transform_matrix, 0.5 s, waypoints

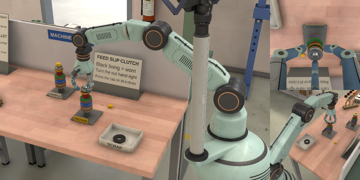R 515 398 167, 0 1 -100, 99 13 1, 48, tips 0 -32 146, 27 16 146, -27 16 146. Base. Camera -838 962 1000, 73 -46 -50, -52 -85 1
matrix: -0.126 0.992 0.004 0.515 0.992 0.126 0.011 0.398 0.011 0.006 -1.000 0.167; gripper: 0.048; thumb: 0.000 -0.032 0.146; index: 0.027 0.016 0.146; middle: -0.027 0.016 0.146
base: 0.000 0.000 0.000

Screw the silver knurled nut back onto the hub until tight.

matrix: -0.943 0.332 0.005 0.515 0.332 0.943 0.010 0.398 -0.002 0.011 -1.000 0.167; thumb: 0.000 -0.032 0.147; index: 0.028 0.016 0.146
